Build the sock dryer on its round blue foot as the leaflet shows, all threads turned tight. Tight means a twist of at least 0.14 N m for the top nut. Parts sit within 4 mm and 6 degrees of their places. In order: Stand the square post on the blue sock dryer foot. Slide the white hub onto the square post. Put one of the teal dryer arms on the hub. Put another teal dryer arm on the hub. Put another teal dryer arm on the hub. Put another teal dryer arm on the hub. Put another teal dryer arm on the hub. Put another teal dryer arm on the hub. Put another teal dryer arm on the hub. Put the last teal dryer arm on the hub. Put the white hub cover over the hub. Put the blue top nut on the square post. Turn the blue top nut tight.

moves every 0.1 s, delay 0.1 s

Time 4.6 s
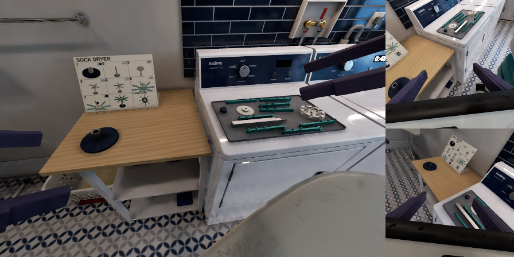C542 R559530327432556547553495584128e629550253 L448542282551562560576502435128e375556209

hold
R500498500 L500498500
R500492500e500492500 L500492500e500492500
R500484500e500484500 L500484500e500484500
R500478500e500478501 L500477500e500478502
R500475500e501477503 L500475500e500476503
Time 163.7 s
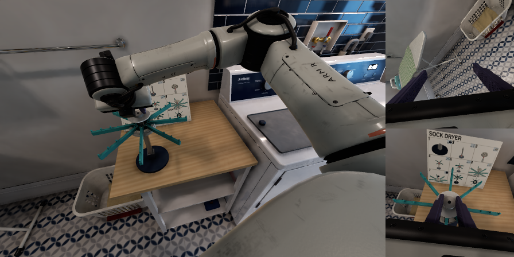C542 R448573359483572567597500524032e532513330 L341570230448571547575565486128e399578154

R501504500
R500507500
R500508501
R500507500
hold
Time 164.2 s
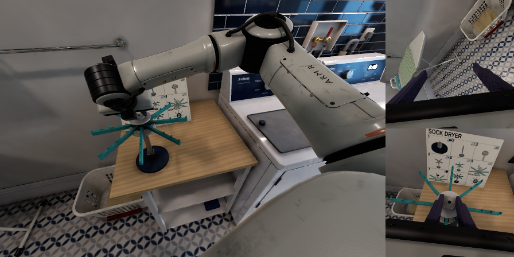C542 R448576359483572567597500524032e532514330 L341570230448571547575565486128e399578154

hold
hold
hold
R500508500
R500514500500500500520
R500512500
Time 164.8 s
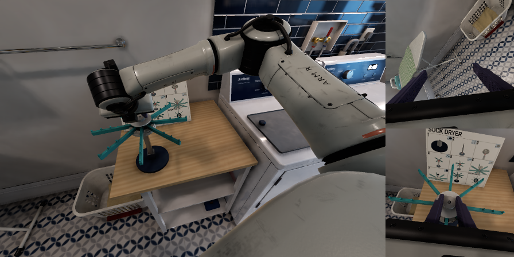C542 R448579359483572567597500524032e532515331 L341570230448571547575565486128e399578154

R500505500
hold
hold
hold
hold
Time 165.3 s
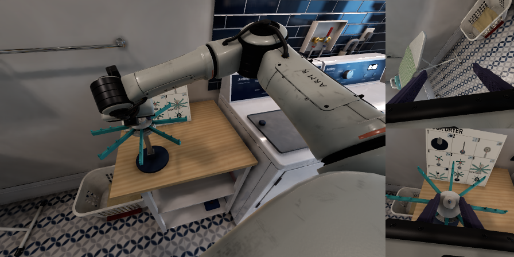C542 R448581359483572567597500524052e531517331 L341570230448571547575565486128e399578154

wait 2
R500494500
R501486501500500500496
R509477503499501499500
R520471505497503499500
R535471509494506499500
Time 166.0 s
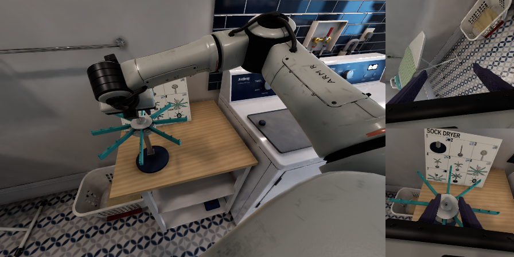C542 R453572360485573566597500522048e536513331 L341570230448571547575565486128e399578154

R548475512492508499500e540487502
R557481514492509499500e546490501
R560485515491509498500
R562489516490510498500
R563492516490510499500
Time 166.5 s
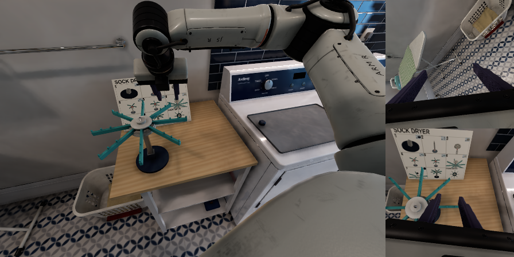C542 R480562367495582556600500508048e556509332 L341570230448571547575565486128e399579154

R562494515491510500500
R562497515491510500500
R562501515490510499500e538508490
R562504515490510500500e535510489
R561508515491510501500e534513488
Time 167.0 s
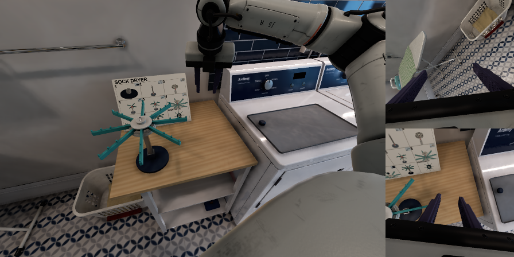C542 R515561376504592540599500489048e580514328 L341570230448571547575565486128e399579154

R561511515491510501500
R560515515491510501500
R558520515491510501500
R556525514491509502500
R555529513492509502500
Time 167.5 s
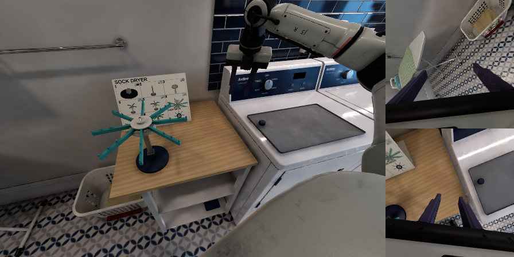C542 R548569384506597522596500471048e597522321 L341570230448571547575565486128e399579154

R553532513493509502500
R550535513494508502500
R546539512494508502500
R544543511494507502500
R540544510495506502500
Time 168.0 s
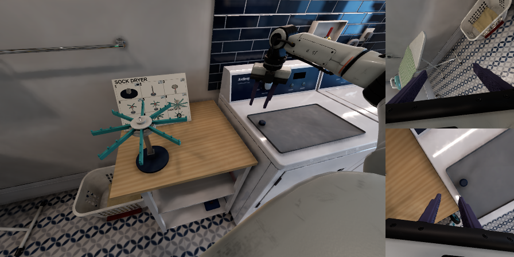C542 R576589391503600506590500456048e603530318 L341570230448571547575565486128e399579154

R534541509496506502500e495504504
R525531507497504502500e494503504
R515519505499503501500
R507510502
hold
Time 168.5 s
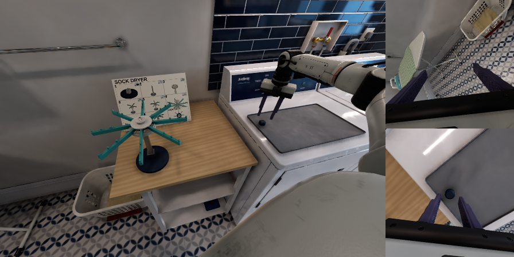C542 R590606394500600500586500449048e601533320 L341570230448571547575565486128e399578154

hold
hold
hold
R500509501
R499518501
R499522501
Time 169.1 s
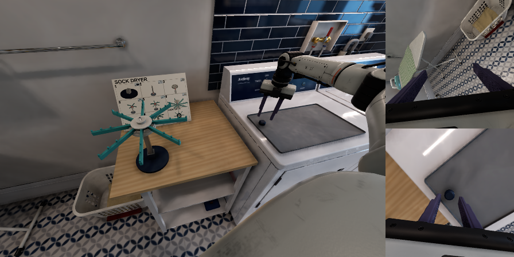C542 R591609394500600500586500449048e600534321 L341570230448571547575565486128e399578154

R500520501
R500513500
R500507500
hold
hold
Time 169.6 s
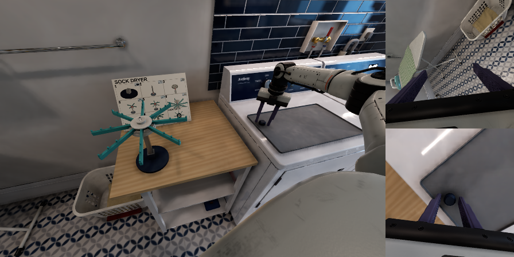C542 R590617395500600500586500449048e599536321 L341570230448571547575565486128e399578154

R500500500500500500460
R500500500500500500460
R500500500500500500460
R500500500500500500460
R500500500500500500490
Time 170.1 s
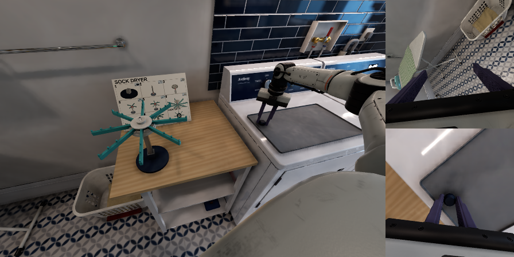C542 R590617395500600500586500449032e599536321 L341570230448571547575565486128e399578154

R500500499500500500490
R500500499500500500490
hold
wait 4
R500491500
R499481500500499500500
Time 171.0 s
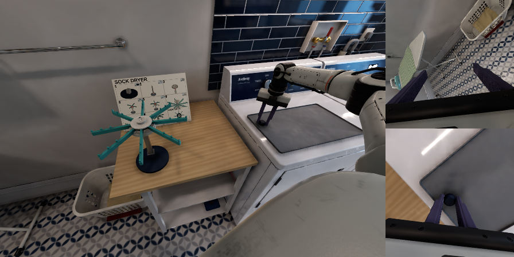C542 R590617394500600500586500449032e600536321 L341570230448571547575565486128e399578154

R495470499500495500500
R488463497500489500500
R479459495499481500500
R472458492499474500500
R467461491500470500500
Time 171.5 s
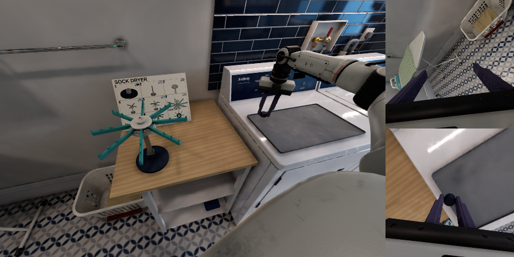C542 R583598393500600500595500469032e601531320 L341570230448571547575565486128e399578154

R466464491499469500500
R466468491499469500500e491486505
R465471491499468500500
R465474491500468500500
R465476491500469500500
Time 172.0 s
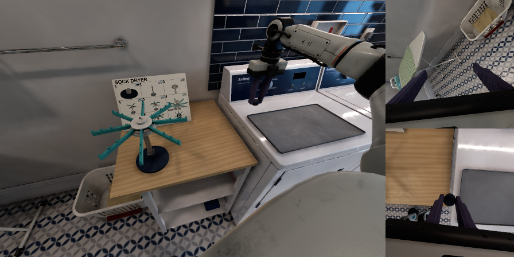C542 R564579388501600500595499530032e597525322 L341570230448571547575565486128e399579154

R466479491499469500500
R466481491499469501500
R466483491499469501500
R466484491500468500500
R465487491500468500500
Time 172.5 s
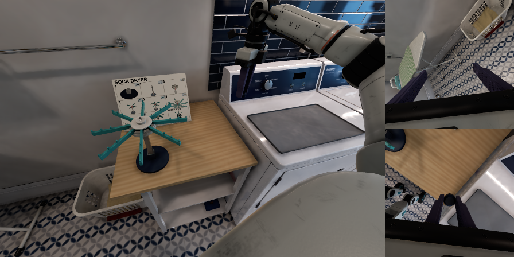C542 R545568383500600500561500579032e589520326 L341570230448571547575565486128e399579154

R465488491500469500500e482490506
R466490491499469500500e481489505
R466491491499469501500
R466493491500469501500
R466495491500468500500
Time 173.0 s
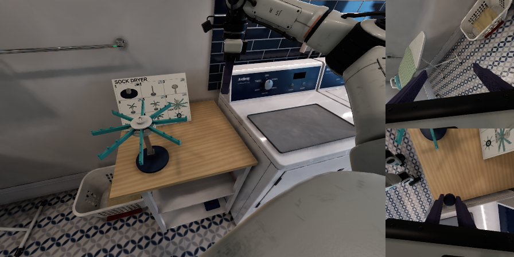C542 R528562378500600500511500599032e580516329 L341570230448571547575565486128e399578154

R466496491500468500500
R466497491500469501500
R466499491500469501500
R466500491500469500500
R466501491500469500500
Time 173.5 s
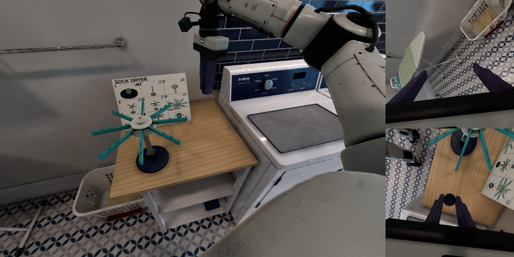C542 R507560373500600500446500584032e565514332 L341570230448571547575565486128e399578154

R466501491500468500500
R466502491500468501500
R466504491500469501500
R466505492500469500500
R466505491501468500500e471497499
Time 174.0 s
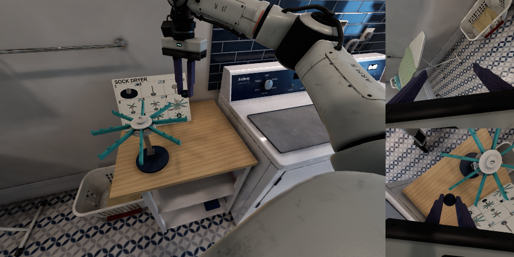C542 R490562368500600499410500544032e553514333 L341570230448571547575565486128e399578154

R466506491501468500500
R466506491500469501500
R466508491500469501500
R466509491501468500500
R466511491501468500500
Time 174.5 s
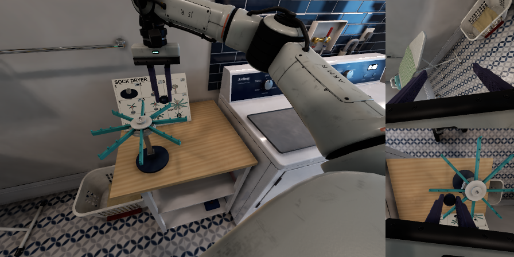C542 R471565363500600499401500484032e537515332 L341570230448571547575565486128e399578154

R466512492500469500500
R467513492500470500500
R470513492501472501500
R477511494501479501500
R486507497500486500500
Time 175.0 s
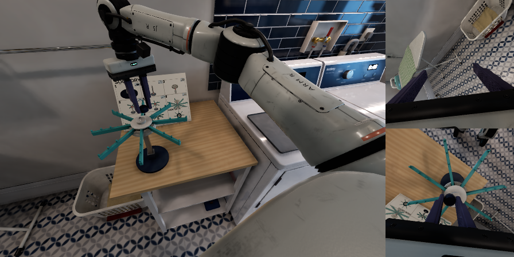C542 R453572358500600500427500432032e520519327 L341570230448571547575565486128e399578154

R493503499500493500500
hold
hold
hold
R501501499500496500500
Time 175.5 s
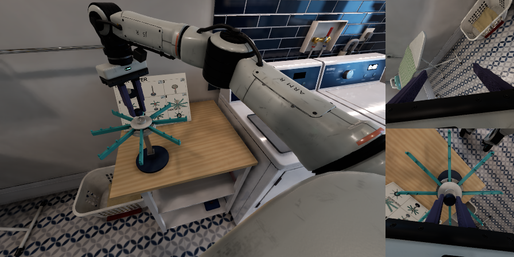C542 R449574357500600500436500423032e515520325 L341570230448571547575565486128e399579154

R502502499500493500500
R502502499500495500500
R501502500
hold
R500501500
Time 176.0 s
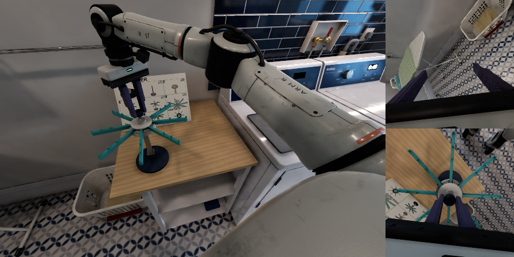C542 R449575357500600500442500419032e516520326 L341570230448571547575565486128e399579154

hold
hold
R500503500
R499506500
R500508500
R500509500
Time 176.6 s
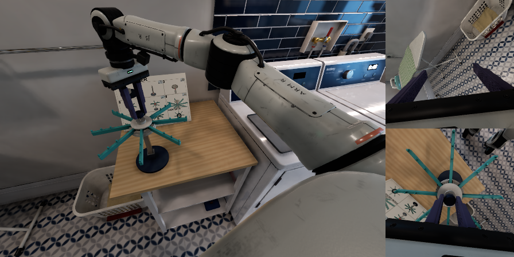C542 R449576357500600500442500419032e516521326 L341570230448571547575565486128e399579154

R500506500
hold
hold
R500500500500523500500
R500500500500546500500
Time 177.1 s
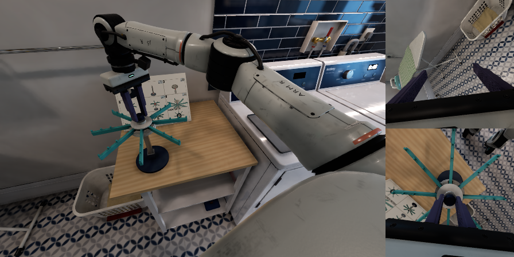C542 R449579357500600500438500422032e517522327 L341570230448571547575565486128e399579154

R500500500500553500500
R500500500500553500500
R500500500500553500500
R501500501500554500500
R501500501500554500500
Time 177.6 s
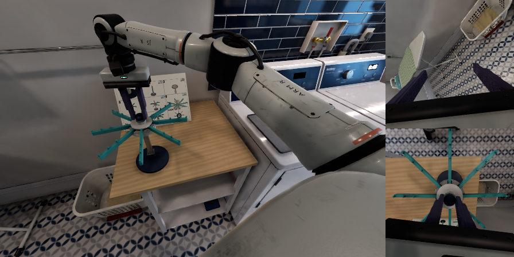C542 R449579357500600500401500511032e517522327 L341570230448571547575565486128e399579154

R501500500500554499500
R501500500500554499500
R501500500500553499500e499495498
R501500500500553499500
R500500499500554499500
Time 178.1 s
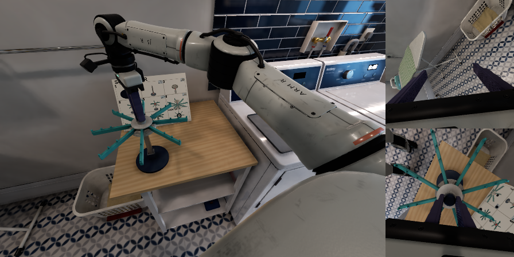C542 R449579357500600500450500586032e517521326 L341570230448571547575565486128e399579154

R500500499500554500500
R500500500500554500500
R501500500500554500500
R500500500500553500500
R500500500500553500500
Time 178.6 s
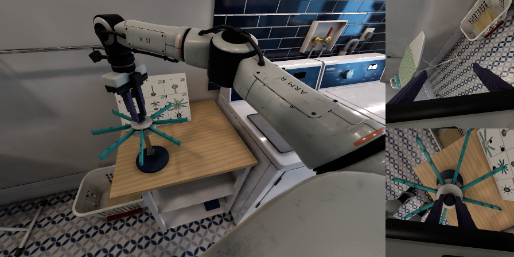C542 R449579357500600500549500587032e517520326 L341570230448571547575565486128e399578154

R500500500500554499500
R500500500500554499500
R501500500500554499500
R501500500500554499500
R501500500500554499500
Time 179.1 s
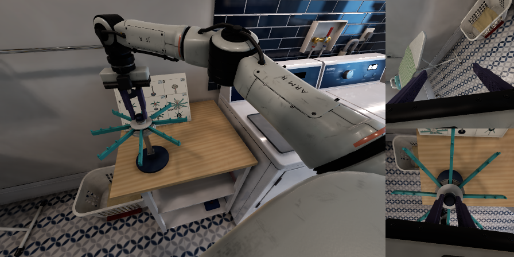C542 R449579357500600500600500493032e517518326 L341570230448571547575565486128e399578154

R501500500500553499500
R501500500500553499500
R501500499500554499500e499493497
R501500499500554499500
R500500499500554499500
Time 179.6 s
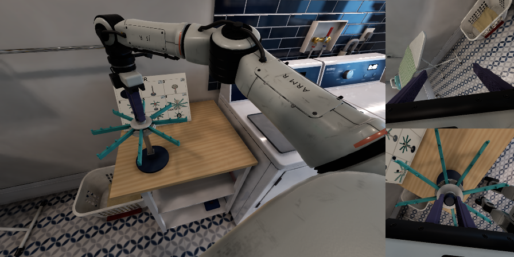C542 R449579357500600500545500411032e517516325 L341570230448571547575565486128e399579154

R500500500500550499500
R501500500499531499500
hold
hold
R500500499500500500500
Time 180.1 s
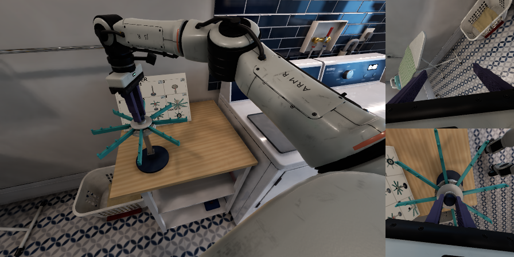C542 R449579357500600500488500401032e516516324 L341570230448571547575565486128e399579154

hold
hold
R500500500500500500511
hold
hold
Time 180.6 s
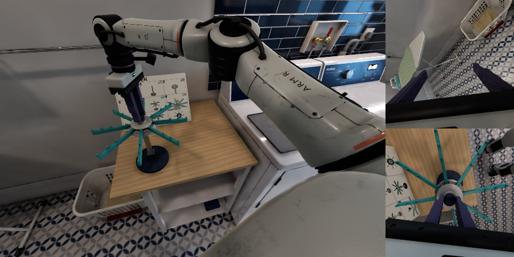C542 R449579357500600500488500401032e517516324 L341570230448571547575565486128e399579154

hold
hold
hold
R500500500500496500500
R500500500500477500500
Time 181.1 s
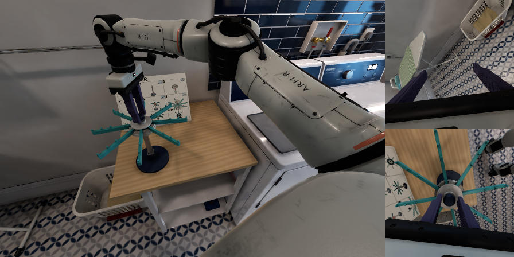C542 R449579357500600500489500401043e517516324 L341570230448571547575565486128e399579154

R500500500500457500500
R500500500500448500500
R500500500500447500500
R500500500500447500500
R500501500500446500500
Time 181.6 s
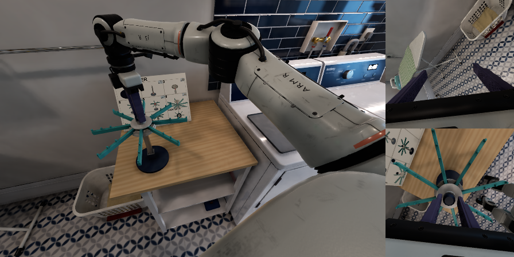C542 R449579357500600500567500426043e517517325 L341570230448571547575565486128e399579154

R500500500500446500500
R500500501500446500500
R500500500500446500500
R500500500500447500500
R500500500500447500500
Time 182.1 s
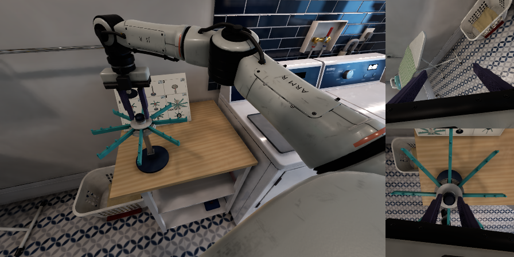C542 R449579357500600500598500520043e517519326 L341570230448571547575565486128e399579154

R500500500500446500500
R500500500500446500500
R500500500500446500500
R500500500500447500500
R500500500500447500500
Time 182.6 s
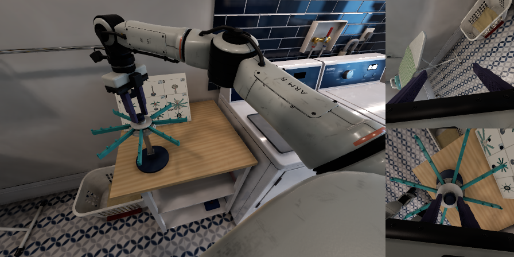C542 R449579357500600500533500594043e517520326 L341570230448571547575565486128e399579154

R500500500500446500500
R500500500500446500500
R500500500500447500500
R500500500500447500500
R500500500500446499500
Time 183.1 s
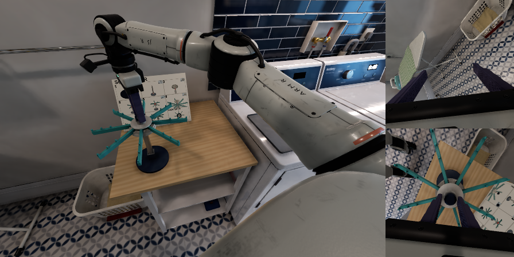C542 R449579357500600500436500577043e518521327 L341570230448571547575565486128e399579154

R500500500500446499500
R500500499500446500500
R500500500500446500500
R500500500500447500500
R500501500500447500500
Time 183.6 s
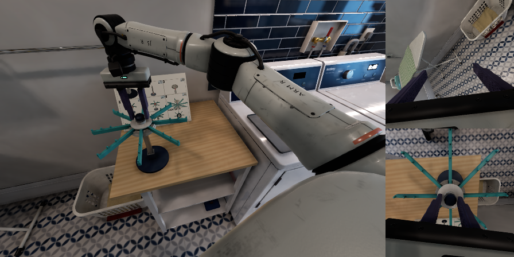C542 R449579357500600500403500474043e517522327 L341570230448571547575565486128e399579154

R500501500500446500500
R500500500500450499500
R500500500500469499500
hold
R500500500500499500500
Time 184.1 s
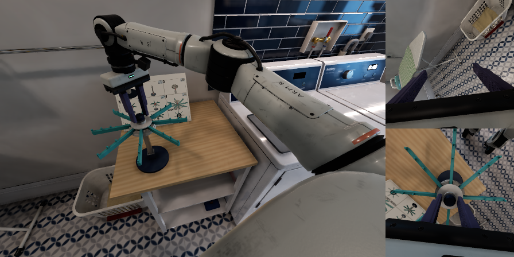C542 R449579357500600500442500418043e517523327 L341570230448571547575565486128e399579154

R500500500500500500460
R500500500500500500460
R500500500500500500460
R500500500500501500465
R500500500500504500500
R500500500500523500500
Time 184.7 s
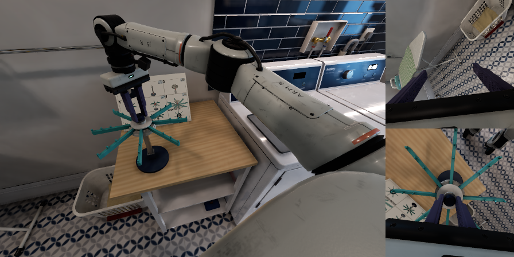C542 R449579357500600500441500419032e517523327 L341570230448571547575565486128e399579154

R500500500500544500500
R500500500500553500500
R500500501500554500500e500496499
R500500501500554500500
R501500501501554500500
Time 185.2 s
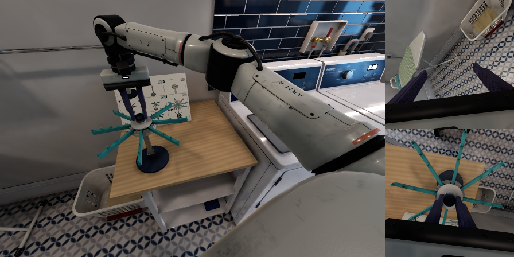C542 R449579357500600499402500481032e517522326 L341570230448571547575565486128e399579154

R501500500501554500500
R501500501500554500500
R501500500500554499500
R500500500500554499500
R500500500500554499500
